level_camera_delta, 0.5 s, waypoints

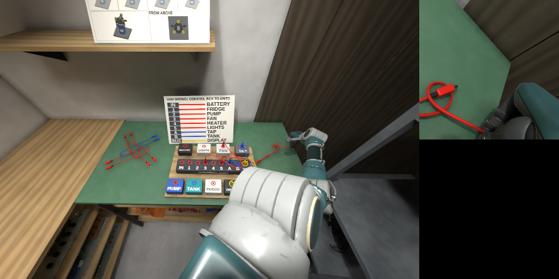R 504 678 534, 17 99 0, 2 0 100, 0, tips 15 41 126, 16 53 126, 6 44 65, -9 40 58, -21 40 52. Base. Head -54 49. Camera 1520, 0 76 65, 100 0 0

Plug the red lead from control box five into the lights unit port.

R484456506501504499501t502523491i504478491m500501498r499502498l500501499 B500500500
